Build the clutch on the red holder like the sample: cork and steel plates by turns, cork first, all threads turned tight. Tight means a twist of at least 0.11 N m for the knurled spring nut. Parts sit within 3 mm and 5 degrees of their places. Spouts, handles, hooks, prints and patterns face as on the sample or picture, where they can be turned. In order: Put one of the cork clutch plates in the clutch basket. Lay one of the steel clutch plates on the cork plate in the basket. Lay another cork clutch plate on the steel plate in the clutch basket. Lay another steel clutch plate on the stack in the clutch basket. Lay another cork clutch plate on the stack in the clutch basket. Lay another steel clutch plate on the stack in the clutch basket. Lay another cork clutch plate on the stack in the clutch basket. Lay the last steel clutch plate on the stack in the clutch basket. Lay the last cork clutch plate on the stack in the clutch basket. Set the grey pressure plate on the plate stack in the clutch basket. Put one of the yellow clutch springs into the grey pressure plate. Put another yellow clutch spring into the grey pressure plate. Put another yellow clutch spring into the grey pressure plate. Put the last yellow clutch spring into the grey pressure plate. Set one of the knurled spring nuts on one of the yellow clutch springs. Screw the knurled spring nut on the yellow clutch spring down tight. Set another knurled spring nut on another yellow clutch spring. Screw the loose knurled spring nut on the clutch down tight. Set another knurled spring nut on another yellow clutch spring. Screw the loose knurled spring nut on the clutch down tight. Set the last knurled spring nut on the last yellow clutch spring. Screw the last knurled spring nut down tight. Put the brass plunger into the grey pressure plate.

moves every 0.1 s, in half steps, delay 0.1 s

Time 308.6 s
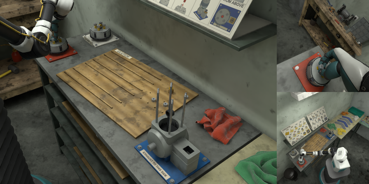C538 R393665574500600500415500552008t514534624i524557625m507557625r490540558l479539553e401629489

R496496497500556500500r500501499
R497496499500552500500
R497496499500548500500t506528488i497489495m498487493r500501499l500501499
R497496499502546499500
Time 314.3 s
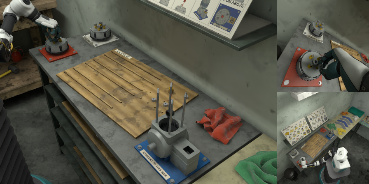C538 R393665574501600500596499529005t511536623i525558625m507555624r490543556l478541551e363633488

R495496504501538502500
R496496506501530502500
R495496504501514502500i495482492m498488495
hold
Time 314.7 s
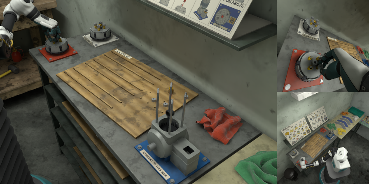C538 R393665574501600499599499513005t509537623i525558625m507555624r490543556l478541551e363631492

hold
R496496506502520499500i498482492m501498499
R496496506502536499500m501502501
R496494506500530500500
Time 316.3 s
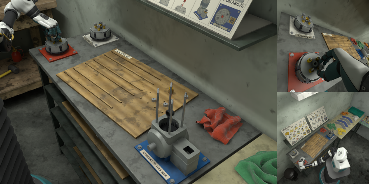C538 R392665575501600500600499494023t518527625i524564625m506566626r490540565l479539557e362627496

hold
Rl500500502
hold
R497496499
R497484499
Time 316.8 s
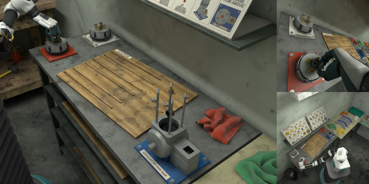C538 R392665574500600500600500494020t515529625i523564625m506564626r490540566l478539559e363627496

R497472499
R499468498
R498472496
R498482496
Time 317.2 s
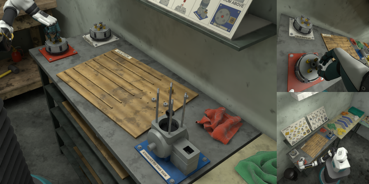C538 R392660574500600500600500494020t515529625i523564625m506564626r490540566l478539560e362626497

hold
hold
B500499499
B499495492
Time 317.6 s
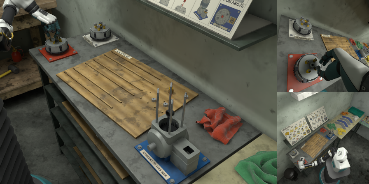C538 R392659574500600500600500494020t515529625i523564625m506564626r490540566l478539560e362626497

R499496498 B498486478
B496475461
B495465447
B493458436
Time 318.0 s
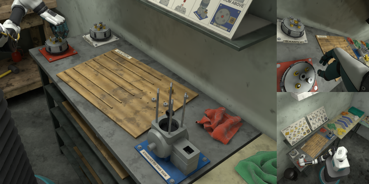C538 R408659569501600500599499487020t515529625i523564625m506564626r490540566l478539560e371626495

R507498496501500502500 B492453429
B491452427
B491453427
B492458433
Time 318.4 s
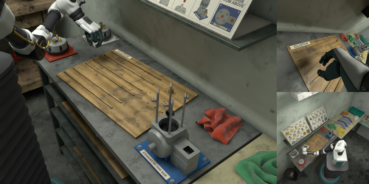C538 R455659547500600500594500467020t515529625i523564625m506564626r490540566l478539560e400626482

B493463442
B495471454
B497481469
B499491486
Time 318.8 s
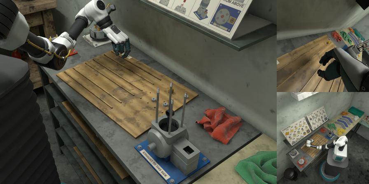C538 R484659523500600500588500453020t515529625i523564625m506564626r490540566l478539560e422626468

hold
hold
hold
R504498495
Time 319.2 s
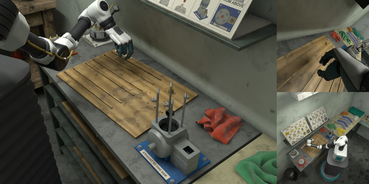C538 R485659523500600500587500451020t515529625i523564625m506564626r490540566l478539560e425626466

hold
hold
hold
hold
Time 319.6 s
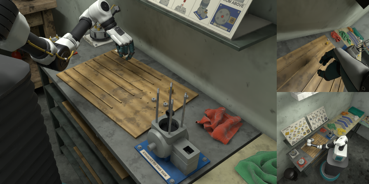C538 R487659522500600500587500451020t515529625i523564625m506564626r490540566l478539560e426626465

R514496489500488500500t500497500i500503500m500503500
R536496475500476500500
R553496461500468500500
R560496458501464498500
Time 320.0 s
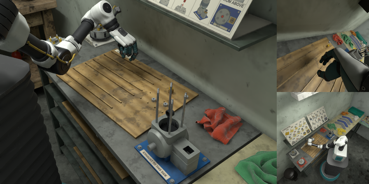C538 R491659519500600500592500461024t515527625i523567625m506567626r490540566l478539560e428628462

R564496457501462498500
R560496458500460500500
R560496458500460500500
R561496457500460500500
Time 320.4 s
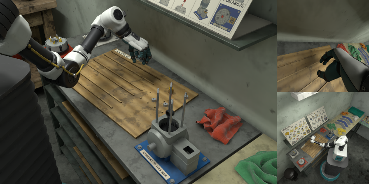C538 R505659510500600500599500488026t515527625i523567625m506567626r490540566l478539560e436634451

R561496457501462498500
R563500458501460498500
R561504457500460500500
R560508458500462500500
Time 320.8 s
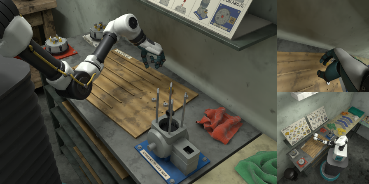C538 R518660502500600500599500517026t515526625i523567625m506567626r490540566l478539560e448636437

R561514457501462498500
R563520458501462498500
R560522458500460500500
R561524460500460500500
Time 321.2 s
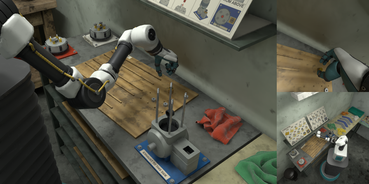C538 R532664493500600500590500543026t515526625i523567625m506567626r490540566l478539560e461633421

R561526457500460500500
R561526457501462498500
R559522460501464498500
R551518466503470500500
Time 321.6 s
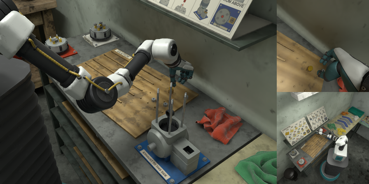C538 R545670484500600499574500567026t515526625i523567625m506567626r490540566l478539560e471626409

R536512475503478500500
R521508484501484498500
R508502494
R501498498
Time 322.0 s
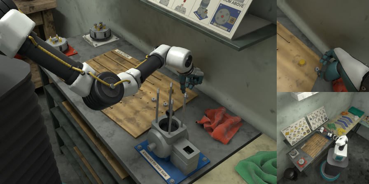C538 R552673480500600501563499578026t515526625i523567625m506567626r490540566l478539560e476621408

hold
hold
hold
R496512499499500502500
R496528499
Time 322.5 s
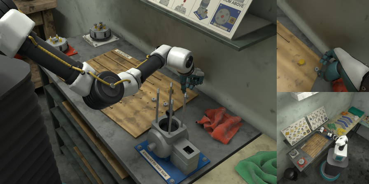C538 R552673480500600501563499578026t515526625i523567625m506567626r490540566l478539560e476620408

R496534499
R498530499
R498522499
R497514500
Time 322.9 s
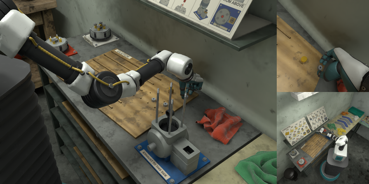C538 R552681479499600500563500578026t515526625i523567625m506567626r490540566l478539560e474622412

R497504500
hold
hold
Rt500507500i500495500m500494500
hold
